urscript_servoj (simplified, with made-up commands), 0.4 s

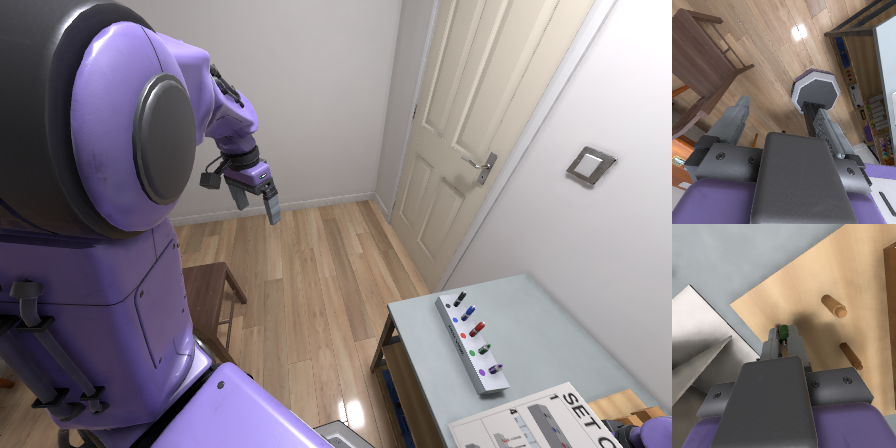R joints 113 67 25 99 -72 -53 16, 426 -433 37, 0 0 -100, 40 -92 0, 14. L joints 170 -14 -38 113 42 -81 -21, 382 411 422, 0 0 -100, 0 -100 0, 94. Torso joints 797. Base. Camera 122 42 759, 63 37 -68, 51 -86 0
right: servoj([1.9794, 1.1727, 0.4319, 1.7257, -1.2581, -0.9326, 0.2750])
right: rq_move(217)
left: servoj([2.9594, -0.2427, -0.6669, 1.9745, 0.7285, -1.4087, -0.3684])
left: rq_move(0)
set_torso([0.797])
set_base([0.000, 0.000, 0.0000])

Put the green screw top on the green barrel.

right: servoj([2.0576, 1.2258, 0.4258, 1.7684, -1.2557, -1.0180, 0.2336])
right: rq_move(254)
left: servoj([2.9616, -0.2433, -0.6676, 1.9757, 0.7283, -1.4097, -0.3687])
